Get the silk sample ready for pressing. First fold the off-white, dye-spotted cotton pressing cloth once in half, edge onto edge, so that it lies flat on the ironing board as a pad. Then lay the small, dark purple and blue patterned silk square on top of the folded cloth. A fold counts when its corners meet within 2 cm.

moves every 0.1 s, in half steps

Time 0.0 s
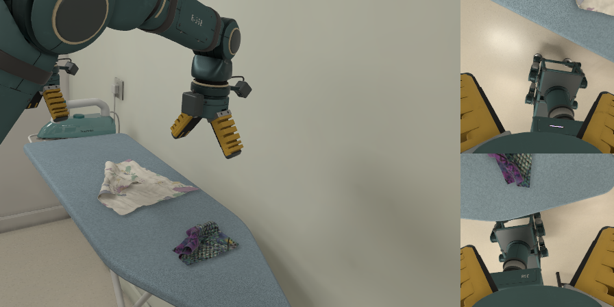C521 R495563430500600500580500440087e456501356 L396576490500600500580500441087e337499437

R500500500500500500460 L500500500500500500460
R497510517502500499460 L506508513502496499460
R493524543505498498460 L516520532505492498460
R490540570508496494500 L527532551507488497460
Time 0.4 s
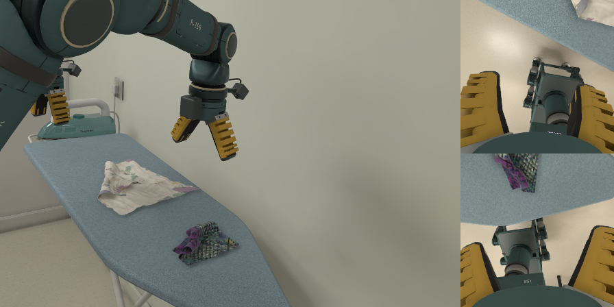C521 R494567436501600502581500441072e457502358 L399578494501600503583501444053e339500439

R487552589512496492460 L535538563510486498476
R484556597514496492500 L537542569514484496500
R482554598514496492500 L537542569514482496500
R482554598516496491500 L538542571513482494500
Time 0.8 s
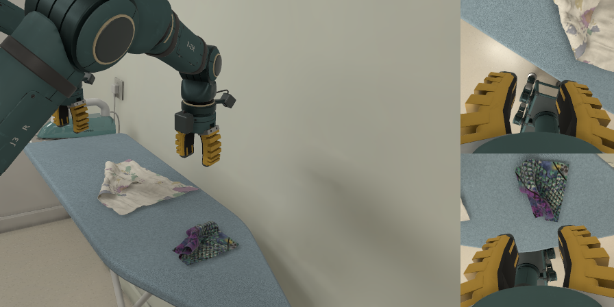C521 R491578456507599512583501444042e459508372 L407587509503599511589503455042e348506447

R483556600516496491500 L541542572513484494500
R486556596514496492500 L538542571514484496500
R483554595514496492500 L537542569514482496500
R484554597516496491500 L537542569514482496500
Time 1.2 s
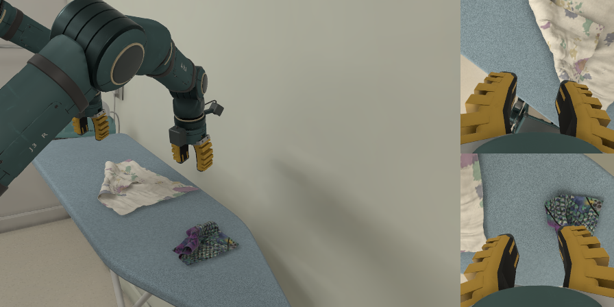C521 R487590477513597522584501446042e459517387 L415597524503598520594504467042e359515456

R484554597516496491500 L539542568514484496500
R484556597513496490500 L540542570513484494500
R485556599513496490500 L541542572513482494500
R485556599516496491500 L538542571514482496500
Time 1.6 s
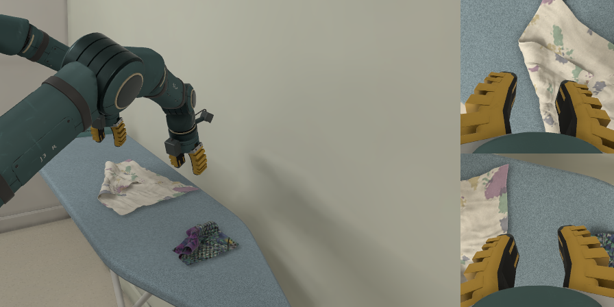C521 R484602498518593531586500449042e456529402 L423606539503596529598503479042e370528462

R485556599516496491500 L538542571514482496500
R484554592516496491500 L538540566514482496500
R485548585516496491500 L532538562514484496500
R490538570514498492500 L526530550513484494500
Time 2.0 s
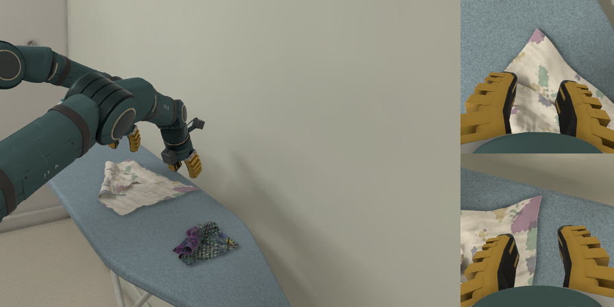C521 R481613517523588541587500451042e451547416 L431614552502592538600502492042e381545468

R493528553512498492500 L522522539511486495500
R496516530 L512510523508492499500
R499506512504498498500 L504504509
L501500502502500499500
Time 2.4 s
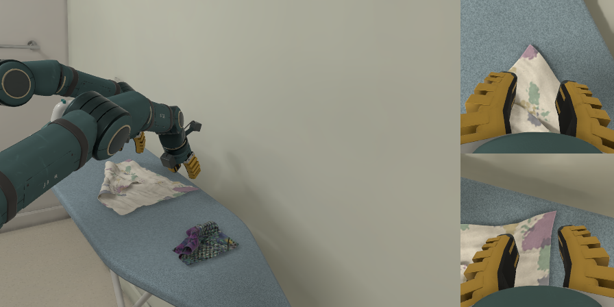C521 R480616522524586545588500453042e448556421 L433617556501591542600500497042e385554469

hold
hold
R505516511502502499500 L498514510502500499500
R509538525505502498500 L494536525504500500500
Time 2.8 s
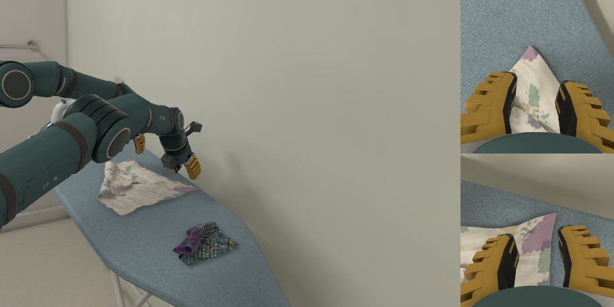C521 R480618524525585546588500452042e448557421 L433618558501590543600500497042e384555469

R509556529506502495500 L492556530507500501500
R508558523510502493500 L494560525509500500500
R505548511511502495500 L497546512510500498500
R501536502509500496500 L497534503508500499500
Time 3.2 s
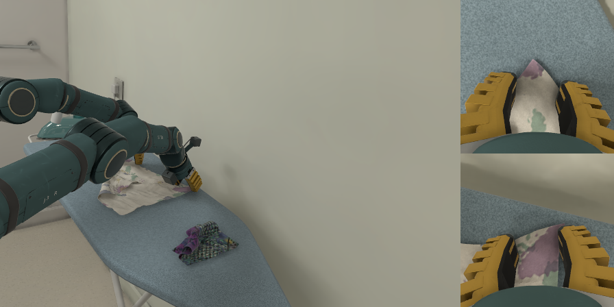C521 R482629528528582550587500451042e446569424 L431629562501588548600500497042e385564471

R500522500505500496500 L500524500504500500500
R500510500
hold
hold
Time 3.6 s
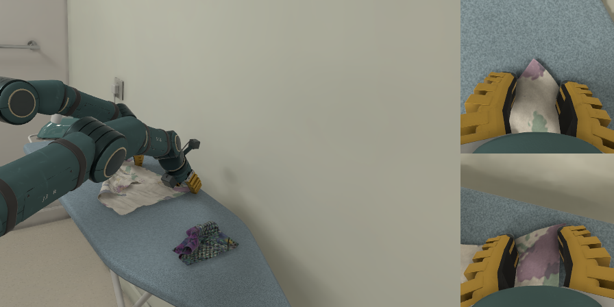C521 R482631528530580553587500451042e446568424 L431631562501587550600500497042e386564471

R480510509498500501460 L512510488500500500490
R461508515498500501460 L522508475500500500490
R464508514499500498490 L521508478498500501490
R483508506499500498490 L509508490
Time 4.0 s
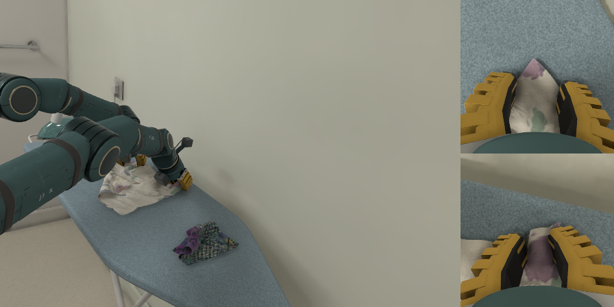C521 R476630530530579553587500451010e443569425 L434631559501586551600501497040e388561469

R496508502498500501490
R498510501498500501500 L503510497499500498490
R500510500497500499495 L503510497499500498490
R498510501498500501491 L503508497498500501490
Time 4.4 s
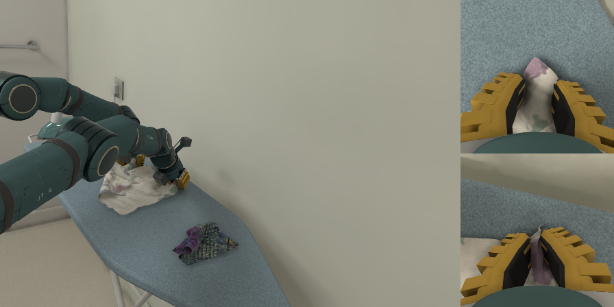C521 R476630530530579553587500451004e442569426 L435631558502586551600500497026e388561469

R498510501498500501495 L504508498498500501490
L500508500498498501490
L500508500498498501491
L500508500498500501494
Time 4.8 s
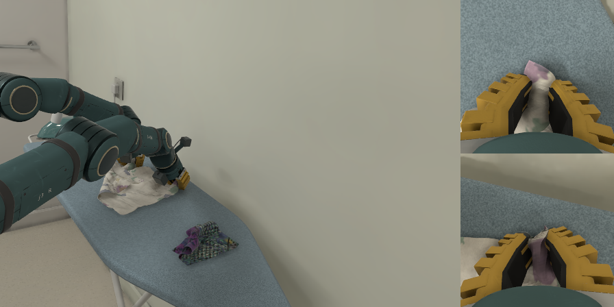C521 R475630530530580553587500451008e442569426 L435631558501586550600500497009e388561469

L500508500500500500495
hold
hold
hold
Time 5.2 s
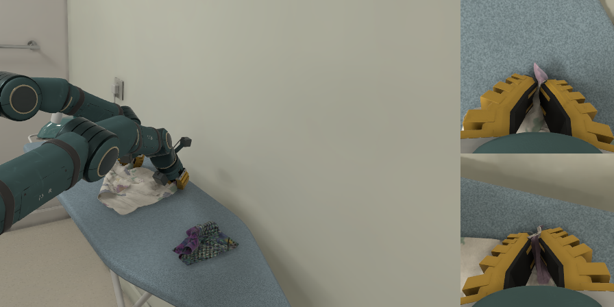C521 R476631530530579553587500451000e442570426 L435631558501586551600500497002e388561468

hold
hold
hold
hold
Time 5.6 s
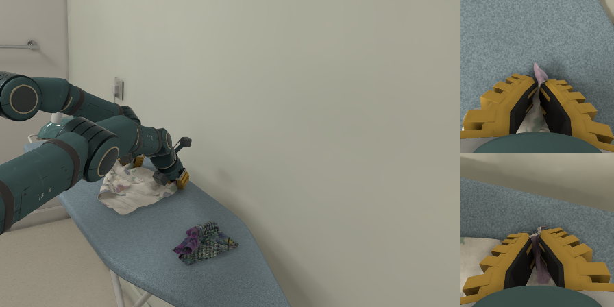C521 R476631530530579553587500451000e442570426 L435631558501586551600500497002e388561468

hold
hold
hold
hold
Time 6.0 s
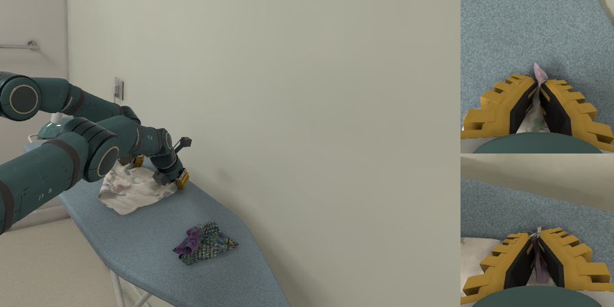C521 R476631530530579553587500451000e442570426 L435631558501586551600500497002e388561468

hold
hold
hold
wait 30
R496482491498502501500 L497482497498502501500
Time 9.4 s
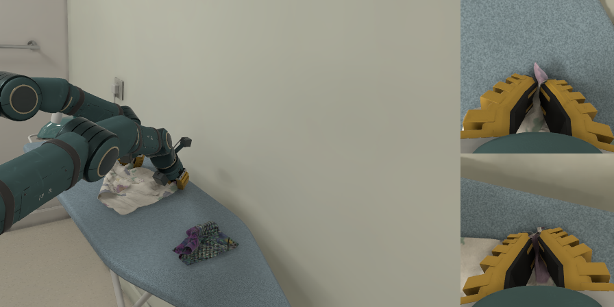C521 R476631530530579553587500451000e442570426 L435631558501586551600500497002e388561468

R491454484498506501500 L495454494500504500500
R487422480500508500500 L495420489504508498500
R484406474500510500500 L494406487504510498500
R486404473498512501500 L497404493504512498500
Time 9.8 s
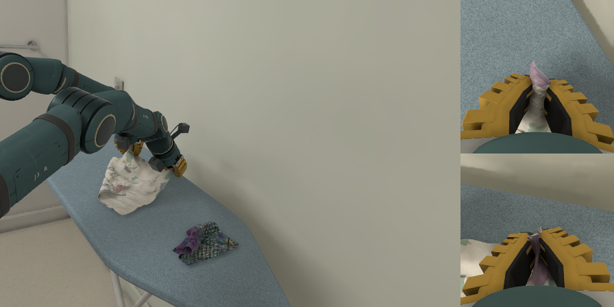C521 R473616526532580551584500446000e440552423 L434616556505585552600500492004e385547466

R486406478498514501500 L501408497504514500500
R486406482498514501500e488442479 L504404500504514500500
R488402483498516501500 L505400502504514500500
R492404486498516501500 L504404505504514498500
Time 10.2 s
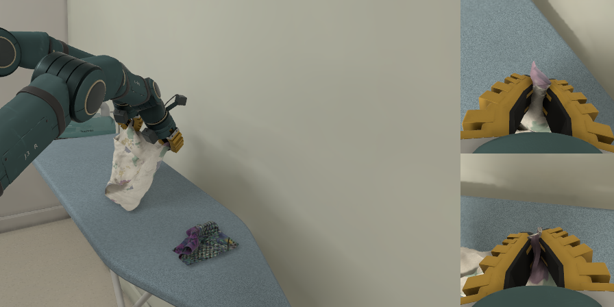C521 R470596522537580547578500438000e437539418 L435596556510584554598500482004e380537463

R489406490498514501500 L505408506504514498500
R490412491498514501500 L506412508504514500500
R490422491500514500500 L510422507504514500500
R492440492500512500500 L508440508504512498500
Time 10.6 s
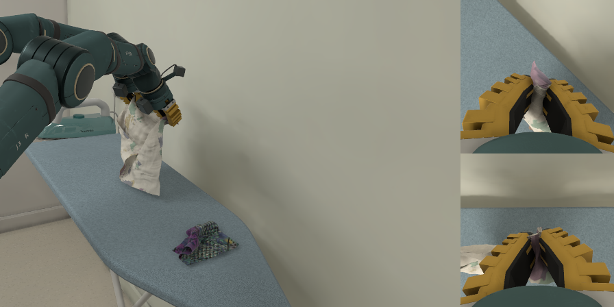C521 R468577520541581542571500430000e433533416 L436577557516582555596500471004e377533463

R493456494500510500500 L505458506504510498500
R497478497 L503478503502506499500
hold
L503500501
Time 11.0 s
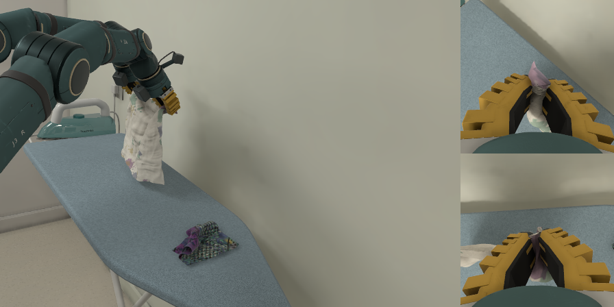C521 R467571519543581540568500427000e432532416 L437571558520581555594500467004e377533463

hold
hold
hold
hold
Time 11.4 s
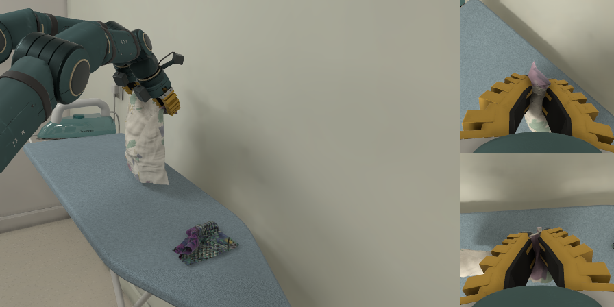C521 R467571519543581540568500427000e432532416 L437571558520581555594500467004e377533463

hold
hold
hold
hold
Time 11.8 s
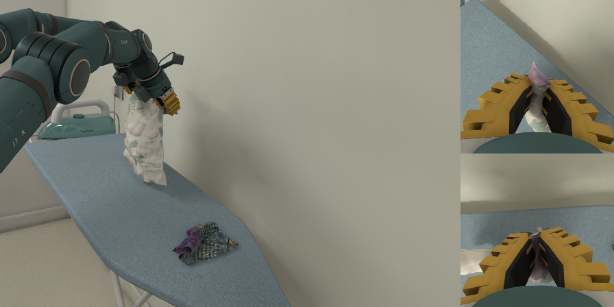C521 R467571519543581540568500427000e432532416 L437571558520581555594500467004e377533463

hold
hold
hold
hold
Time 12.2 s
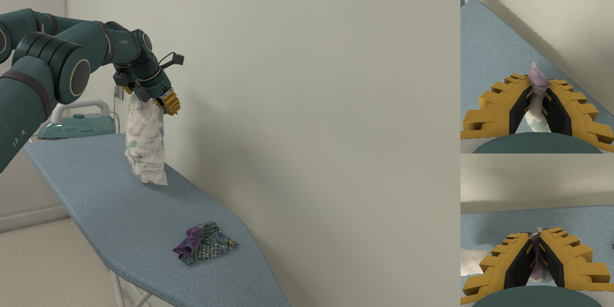C521 R467571519543581540568500427000e432532416 L437571558520581555594500467004e377533463

hold
hold
hold
hold
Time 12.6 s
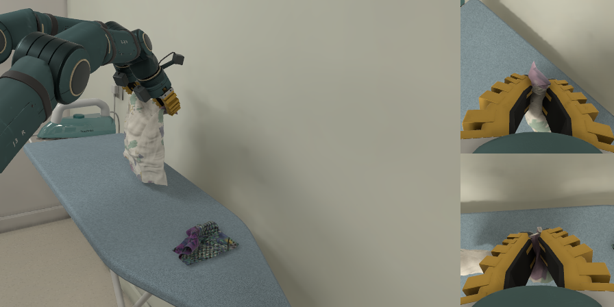C521 R467571519543581540568500427000e432532416 L437571558520581555594500467004e377533463

hold
hold
hold
hold
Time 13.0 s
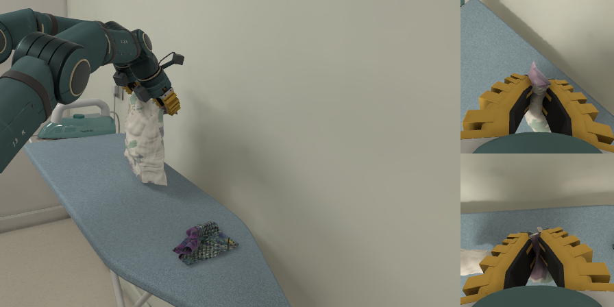C521 R467571519543581540568500427000e432532416 L437571558520581555594500467004e377533463

hold
hold
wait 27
R484516488496500502500 L484516488498500501500
R466532473495500504500 L466532473495500502500e461458491
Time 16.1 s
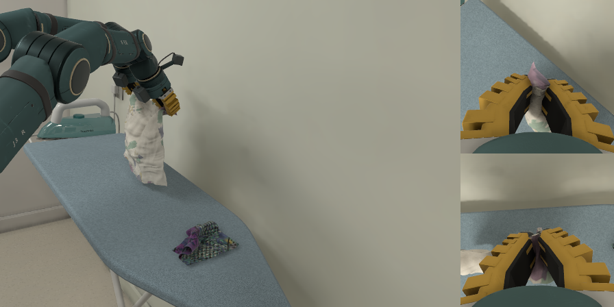C521 R466573518543581539568500427000e432531415 L436573557519581555594500467004e376531462

R451542463494500507500 L450542461491500504500
R443548455493500510500 L443550455488500503500
R441556452490500511500 L440558454486500504500
R440556454488500512500 L440556454485500505500
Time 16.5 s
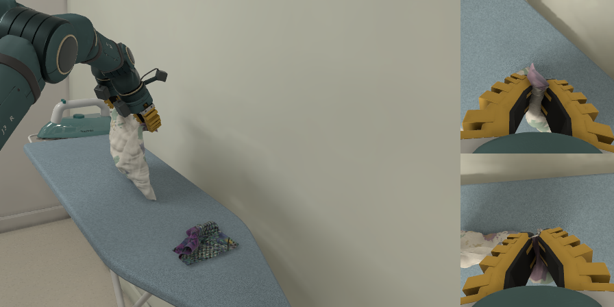C521 R455583509538586535568500427000e429522410 L424583548517586549594500467004e365521460

R440556454488500512500 L440554454483500506500
R440554454488500512500 L440554454484500507500
R442552454488500512500 L442554454485500507500
R439550453488500512500 L441552452485500505500
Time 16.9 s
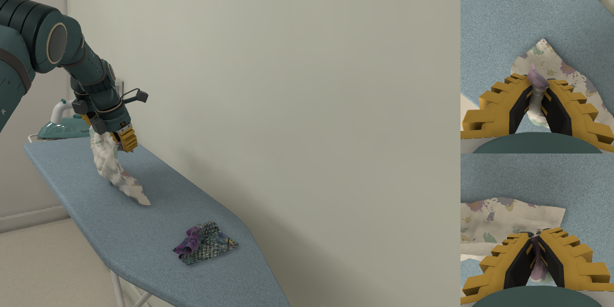C521 R443593500531591528568500427000e426519407 L413593539514591540594500467004e358517458

R439550453489500514500 L439550453483500506500
R438552453489500514500 L439550453483500506500
R444548457488500512500 L446546456483500506500
R452542460488500512500 L451542463485500505500
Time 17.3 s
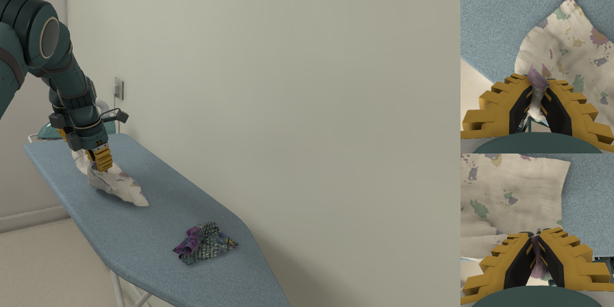C521 R429606489521596520568500427000e423517406 L399606528510596527594500467004e351514457

R463532471490500511500 L463532471487500506500
R473522479492500508500 L472524477489500505500
R486512489495500504500e509504500 L486512489493500503500
hold
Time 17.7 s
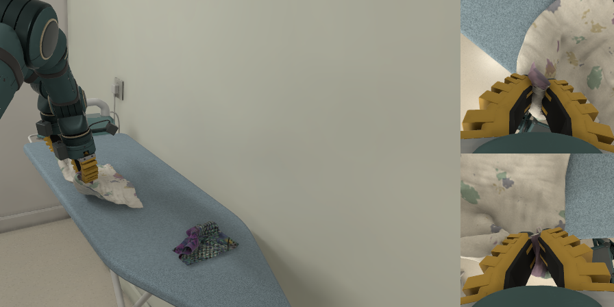C521 R423610485516598515568500427000e424518407 L393611523507598520594500467004e349514457

L500500500
hold
hold
hold
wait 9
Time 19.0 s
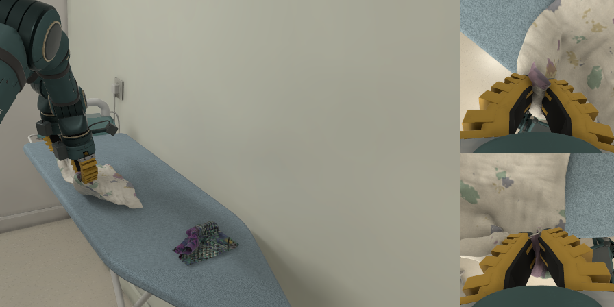C521 R422611484516598514568500427000e424518407 L392611523507598520594500467004e349514457

R516504512502502499500 L517504514502502499500
R534508527503504497500 L537508529504502498500
R549516537505504496500 L554516542505504498500
R555520541506506493500 L562520547509506496500
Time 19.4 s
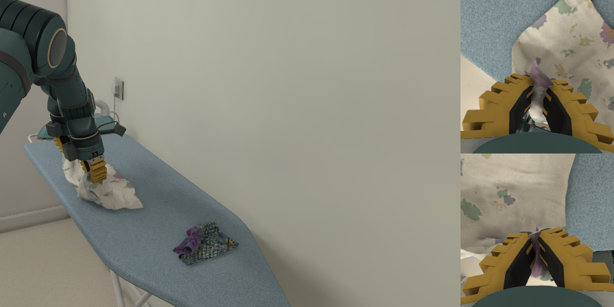C521 R429612489518597516566500425000e426521409 L399613529508597522594500465004e353519461

R555526539508506492500 L564526546511506495500
R549532537507506490500 L562532545511506495500
R545536532507508490500 L555536539511508495500
R538536527509508490500 L550536533513508494500
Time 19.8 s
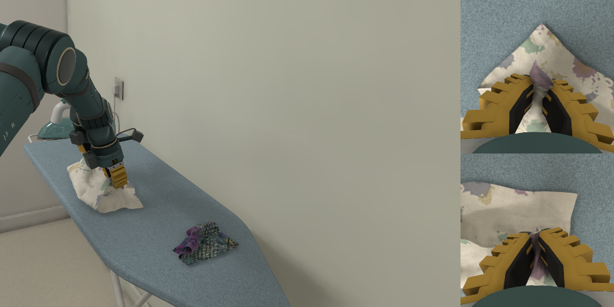C521 R438618496524595518563499422000e427529415 L411618537512595527592500461004e362529467

R530530517509506491500 L537530523511506495500
R517522510506504493500 L526522515509506496500
R507512506 L515512509
hold
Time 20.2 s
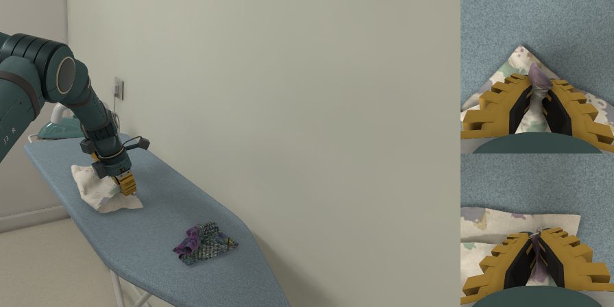C521 R444624500530593522560499420000e425534418 L418624542516593533590500457004e366535469

R500498500
hold
hold
hold
hold
R500500500
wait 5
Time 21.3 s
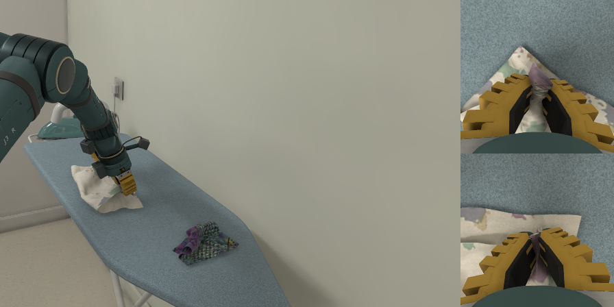C521 R444624500530593522560499420000e425533418 L418624542516593534590500457004e366534469

hold
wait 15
R503516501 L501514502
R505530502 L503530501
R506538504 L503540501500498500500
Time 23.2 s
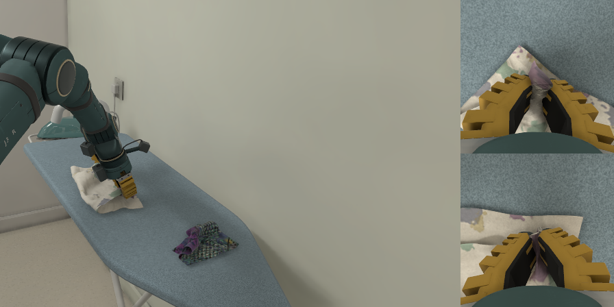C521 R445627500530593522560500420000e425535419 L418627542516593534590500457004e367536469

R503534503 L501534502
R500520500 L501518502
hold
R500506500500498500500
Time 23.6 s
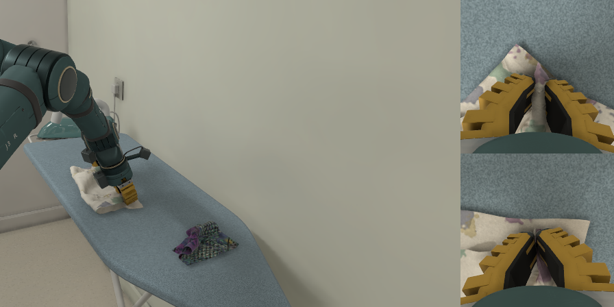C521 R445631500530593522560500420000e425538420 L419631542516593534590500457004e368539470

L500506500
hold
hold
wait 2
R501502502500500500500 L501502502
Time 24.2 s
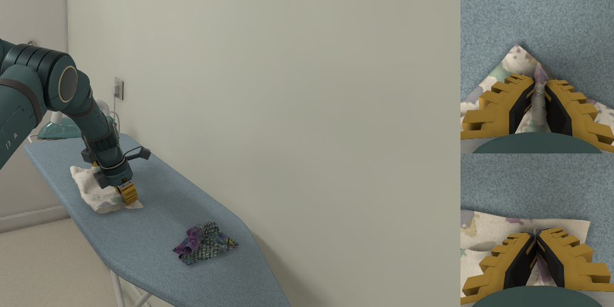C521 R445631500530593523560500420000e425538420 L419631542516593534590500457004e368538470

hold
hold
hold
R500500500 L500500500
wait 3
R501502502500500500540 L501502502500500500540
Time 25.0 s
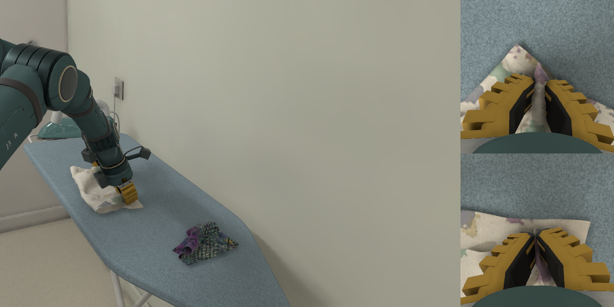C521 R445631501530593523560500420000e425538420 L419631542516593534590500457004e368538470

R501502502500500500540
R500500500500500500540
R500500500500500500540
R500502500500500500540
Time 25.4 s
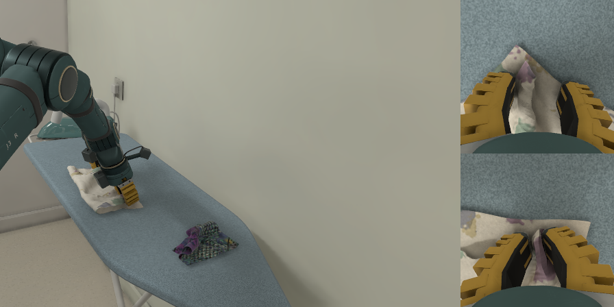C521 R445631501530593523560500420026e425538420 L419631542516593534590500457045e369539470

R500502500500500500530
hold
hold
hold
R504504494 L495504504
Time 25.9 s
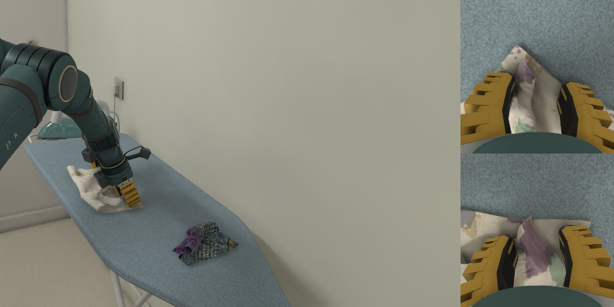C521 R445631501530593523560501420044e425537420 L419631542516593534590500457045e369539470

R510506483 L490506511
R514508476 L485508520
R517508475497502499500 L484508523
R513490479495502502500 L487490515496500502500
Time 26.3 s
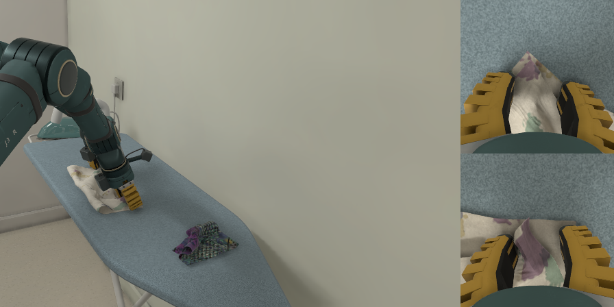C521 R447631497530593523560501420045e426535419 L417631545516593534590500457045e367540471

R502462486491500509500 L493460503489500505500
R485438485490500513500 L491438484485500507500
R466434473488500516500 L482434460482500508500
R458446469486500517500 L478446451480500509500
